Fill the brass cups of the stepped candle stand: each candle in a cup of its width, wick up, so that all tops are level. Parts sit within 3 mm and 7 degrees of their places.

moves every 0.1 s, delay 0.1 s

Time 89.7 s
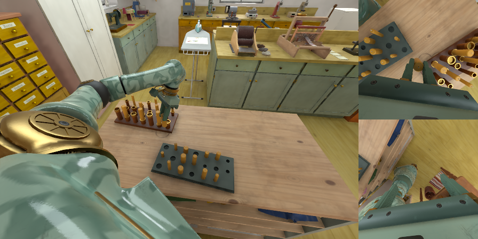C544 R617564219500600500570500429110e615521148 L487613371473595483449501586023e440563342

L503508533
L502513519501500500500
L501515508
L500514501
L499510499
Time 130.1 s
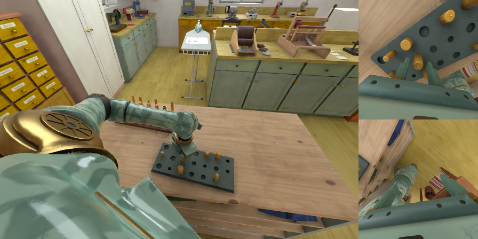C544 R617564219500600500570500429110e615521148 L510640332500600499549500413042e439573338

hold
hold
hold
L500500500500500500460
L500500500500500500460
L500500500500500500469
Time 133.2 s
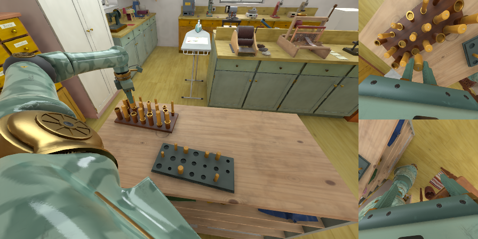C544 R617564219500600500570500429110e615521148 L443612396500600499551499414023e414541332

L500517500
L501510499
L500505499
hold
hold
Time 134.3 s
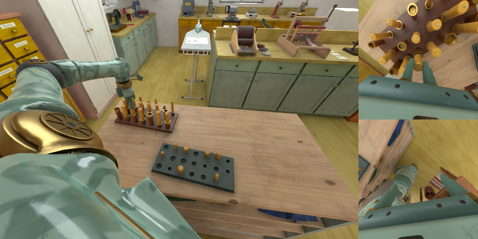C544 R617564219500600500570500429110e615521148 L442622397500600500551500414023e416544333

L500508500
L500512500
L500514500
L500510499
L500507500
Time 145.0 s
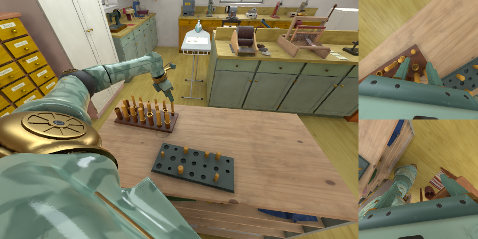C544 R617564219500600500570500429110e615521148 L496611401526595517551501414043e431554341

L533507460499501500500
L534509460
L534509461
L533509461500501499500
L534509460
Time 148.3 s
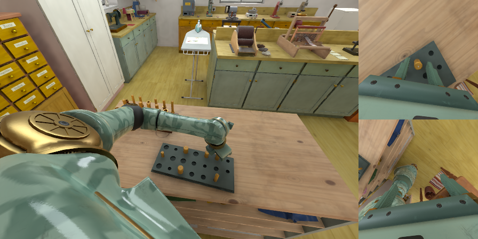C544 R617564219500600500570500429110e615521148 L551640335527595515549500413043e464582337

L499500500501500500460
L500500500500500500475
hold
L500494500
L499484500
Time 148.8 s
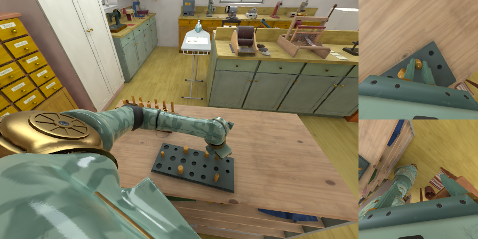C544 R617564219500600500570500429110e615521148 L551640335527595516549500413017e464582337

L496470503
L489459508
L479456514
L470460520
L464467525
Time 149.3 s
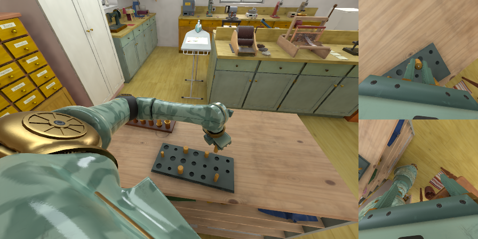C544 R617564219500600500570500429110e615521148 L546624339528595516549501413017e459574342

L460473528
L458478529
L457482530
L456486530
L455488531
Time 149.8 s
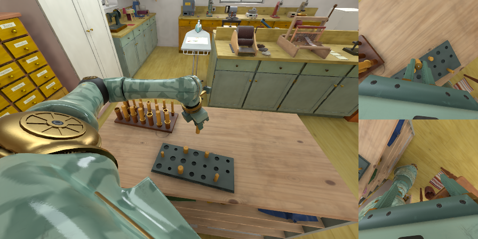C544 R617564219500600500570500429110e615521148 L525610353527595516549500413017e437559343

L455489531
L455491531500499500500
L455491531
L454492531
L455492531
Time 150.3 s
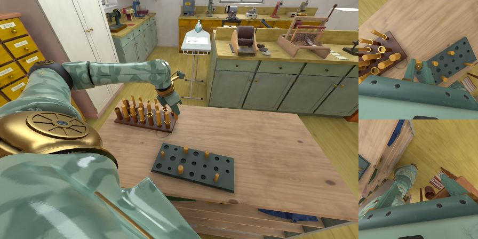C544 R617564219500600500570500429110e615521148 L501605370527595515550499413017e418545335

L455492531501500501500
L454491531
L454492530
L455495530
L455497531
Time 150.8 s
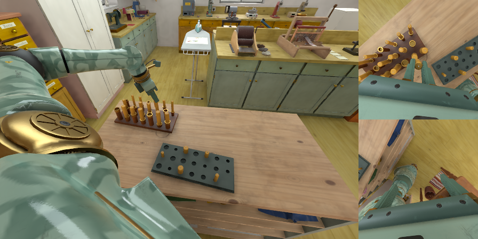C544 R617564219500600500570500429110e615521148 L476600387527595515550500413017e410535329

L454499531500499501500
L455503530
L456510530
L458517528
L465526523
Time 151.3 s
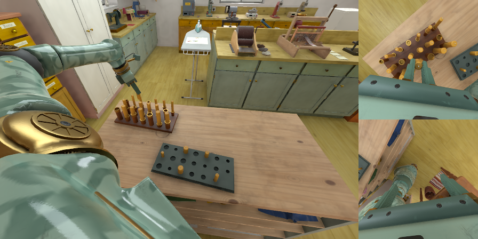C544 R617564219500600500570500429110e615521148 L452602404527595515551499414017e411536330

L476535516
L486536509
L495528504
L499518500
L500510499
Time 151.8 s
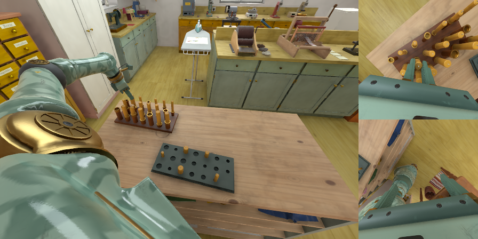C544 R617564219500600500570500429110e615521148 L440617412527595516551500414017e417545334

L500505499
hold
hold
hold
L500501499
L499503499
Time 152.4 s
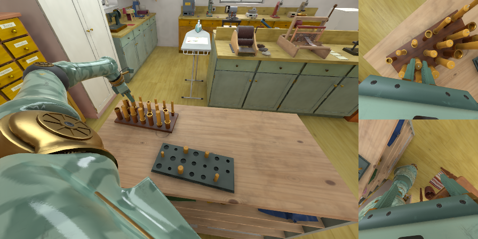C544 R617564219500600500570500429110e615521148 L440620412526595516551500414017e418546335

L499506499
L500508499
L500511500
L500513500
L500511500
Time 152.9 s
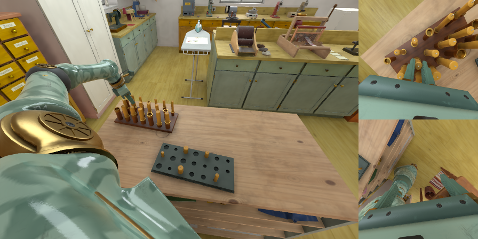C544 R617564219500600500570500429110e615521148 L440624412526595516551500414017e418548335

L500507499
L500502499
L500500499499500500500
L500499499
hold
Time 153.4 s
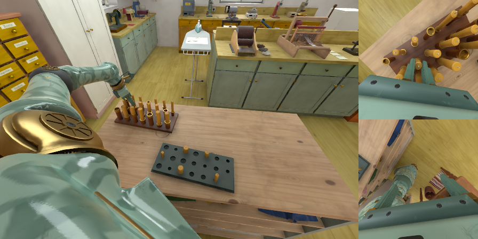C544 R617564219500600500570500429110e615521148 L440626412527595516551500414017e419549335

hold
L500499499500500500525
hold
hold
hold
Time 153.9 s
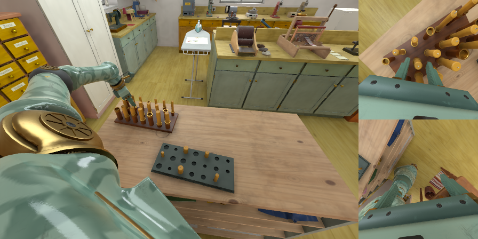C544 R617564219500600500570500429110e615521148 L440626412527595516551500414042e419549335

L500498500
L500488500
L501477500
L503469498
L507468494
L516477484500500499500
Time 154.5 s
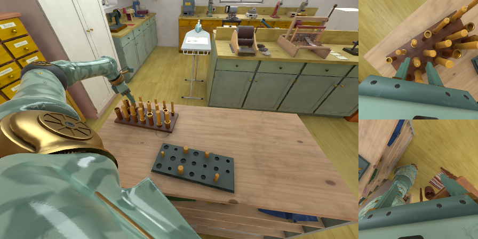C544 R617564219500600500570500429110e615521148 L441618411527595516551500414042e416545334

L527490474
L535500467501501499500
L539504463501501498500e488486488
L541506461
L541505461501500498500
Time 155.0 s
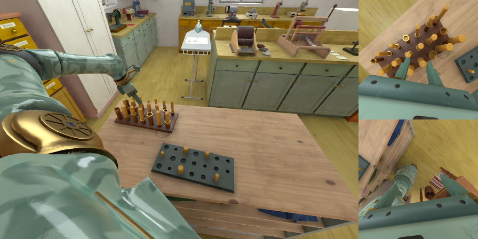C544 R617564219500600500570500429110e615521148 L455612397528595517551500414042e409534328

L540506461501501498500
L541506461500501497500
L541506461
L541506461501500498500
L541506461
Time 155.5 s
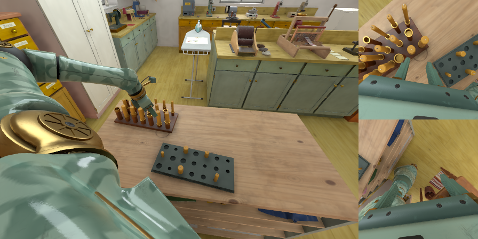C544 R617563219500600500570500429110e615521148 L477615376531593518551500414042e408532327

L541506461500501498500
L540506462500501498500
L540506461501500498500
L540506461501500498500
L540506461500500498500
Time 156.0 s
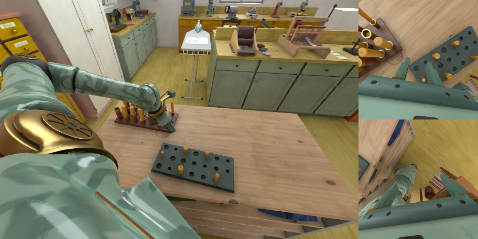C544 R617563219500600500570500429110e615521148 L499619355534592520550501413042e414542332

L540506461500500498500e529535514
L540506461e534538513
L540506461501500498500
L540506460
L539505461
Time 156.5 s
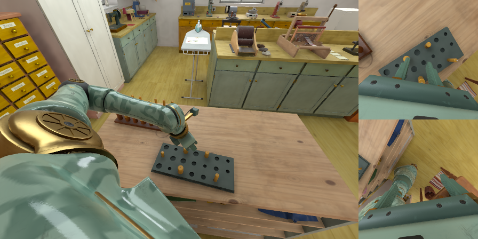C544 R617564219500600500570500429110e615521148 L521622334537591521549500413042e430562339

L539506462501500498500
L538507463
L535508465
L524510476500500499500
L513513487
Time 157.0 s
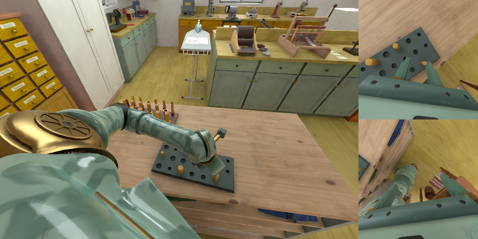C544 R617563219500600500570500429110e615521148 L542625314539589523549501413042e457583337

L504512494
L500507499
hold
L500501500
hold
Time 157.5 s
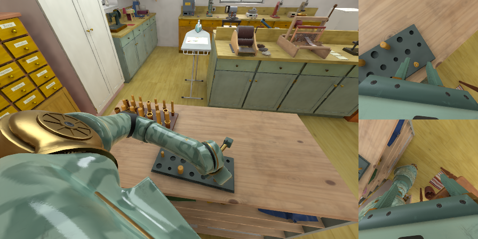C544 R617563219500600500570500429110e615521148 L545630310540589523549500413042e460587334

hold
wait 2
L498507500
L497514500
L498519500
L499519500
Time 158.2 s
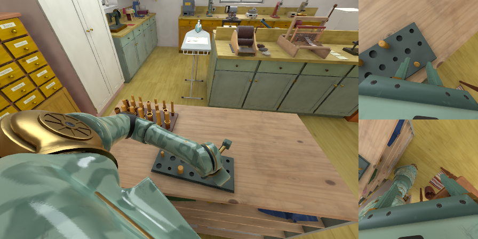C544 R617563219500600500570500429110e615521148 L545633310539589523549500413042e459588333

L499515500e499502498
L500507500
L500503500
hold
hold
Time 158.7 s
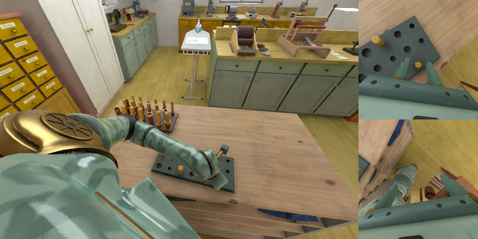C544 R617563219500600500570500429110e615521148 L544640310540589523549500413042e458589332

hold
L500499500501500500460
L500499500501500500460
L500499499500500500460
L499500500500500500487
hold
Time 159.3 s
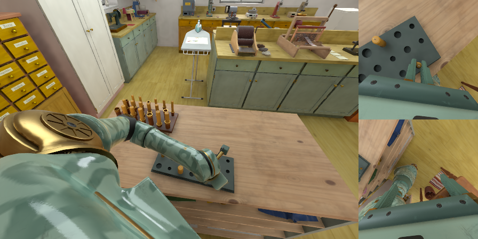C544 R617563219500600500570500429110e615521148 L545640310540589523549501413013e459589332

hold
L500494500
L500484500
L496475504500499500500
L489471511500496500500
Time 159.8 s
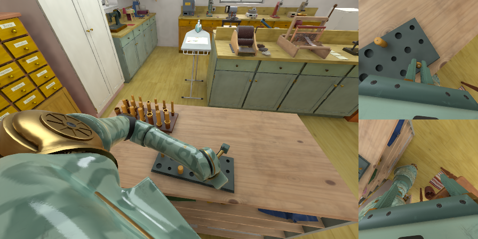C544 R617563219500600500570500429110e615521148 L544637310540589523549501413013e459588332

L479472521500493500500
L471477529500490500500
L465481535500488500500
L463486536500488500500
L462489537500488500500
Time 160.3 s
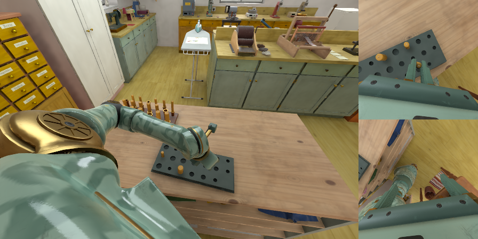C544 R617563219500600500570500429110e615521148 L532623323536589528561500421013e447577338

L462490538500487501500
L463490538500487501500
L463491538500487500500
L462491537500487500500
L461491538501487500500
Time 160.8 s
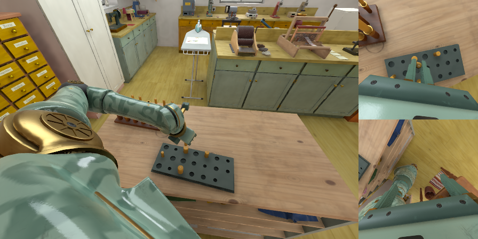C544 R617563219500600500570500429110e615521148 L512618343528589536578500438013e426559337

L462491538501487500500
L463491537500488500500
L462490538500487501500
L462490537500487501500
L462491537500487500500
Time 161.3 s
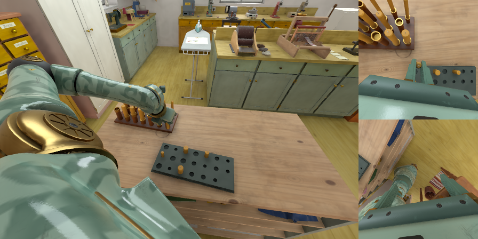C544 R617563219500600500570500429110e615521148 L491614364518589541591500459013e413540332

L461491538501487500500
L461490538501488500500
L462491536500488500500e494491493
L462491536500487500500e496495495
L462490537500487500500e497499497
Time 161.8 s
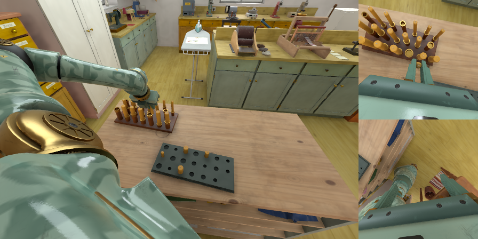C544 R617564219500600500570500429110e615521148 L471609384508589544598500482013e408531327

L462491537500487500500e500500500
L462490537501487500500e502501502
L462492536501487501500
L462491537500487501500
L461493537500487500500
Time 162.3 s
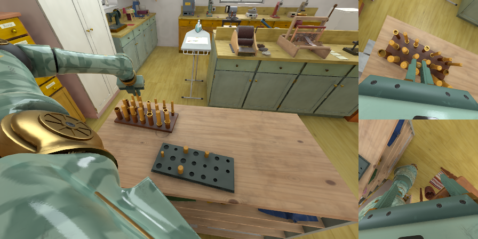C544 R617563219500600500570500429110e615521148 L450604404497589545600500506013e408531327

L461497537501487500500
L462504536501487500500
L465513534501488500500
L472523527500490501500
L481532517500493501500
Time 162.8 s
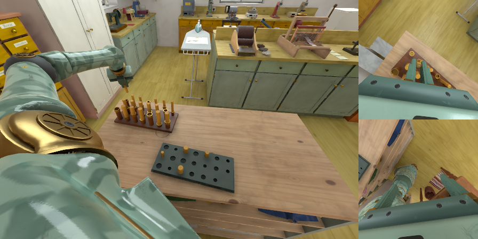C544 R617563219500600500570500429110e615521148 L430605425488590543596499529013e415542333

L490532509501496501500
L496526503
L500517500
L500510500
L501505500
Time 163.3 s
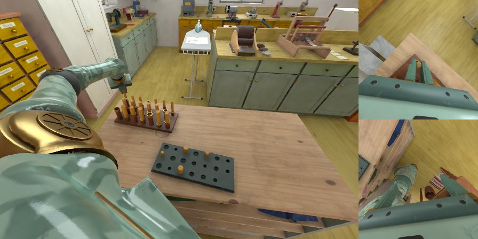C544 R617563219500600500570500429110e615521148 L424619430484589542593500536013e422552337

hold
hold
hold
L499501499
L498504499
L498506500
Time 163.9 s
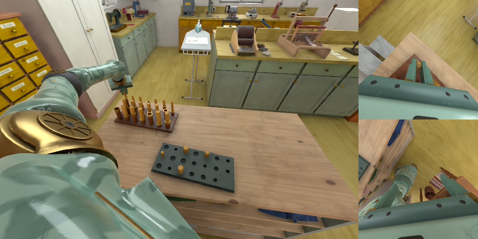C544 R617563219500600500570500429110e615521148 L424620430484589542593500536013e423553337

L499508500
L500512500
L500514499
L500511499
hold
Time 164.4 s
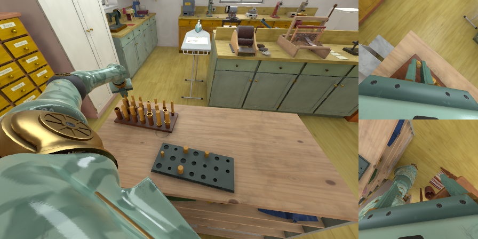C544 R617563219500600500570500429110e615521148 L424625430484589543593500536013e424555338

L501503499
L501500499
hold
hold
hold
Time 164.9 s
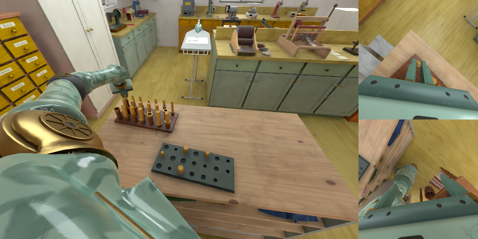C544 R617563219500600500570500429110e615521148 L424626430484589543593500536013e424555337

L500500499499500500530
hold
hold
L500499500
L500493500
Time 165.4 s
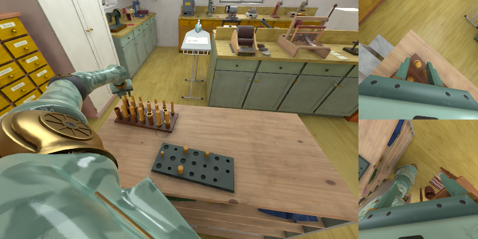C544 R617563219500600500570500429110e615521148 L424626430484589542593500536043e425556338

L500483500
L502473497
L506468492
L514470482499500499500
L523479469
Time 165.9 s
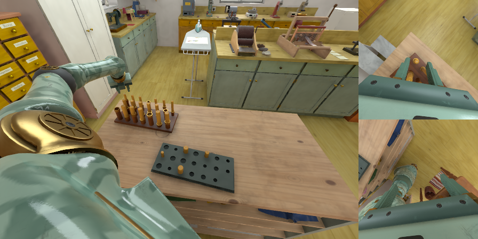C544 R617563219500600500570500429110e615521148 L426614427484589542593500536043e420549336

L528491460498501499500
L531500456497501499500
L532506455
L532509454497500499500
L532511454497500498500
